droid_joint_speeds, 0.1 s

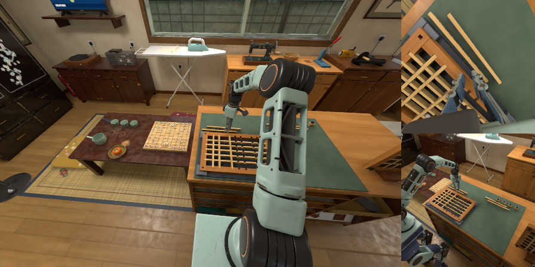R joints 9 51 17 78 -16 54 -53, 622 16 78, -1 0 -100, 91 -42 -1, 20. Torso joints 340. Base. Head 5 48. Camera -1 141 695, 67 6 -74, 9 -100 0

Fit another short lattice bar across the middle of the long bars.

[0.00, 0.32, 0.18, -0.60, -0.22, 0.27, -0.89, 0.86, 0.000, 0.000, 0.000, 0.00, 0.00, 0.00]
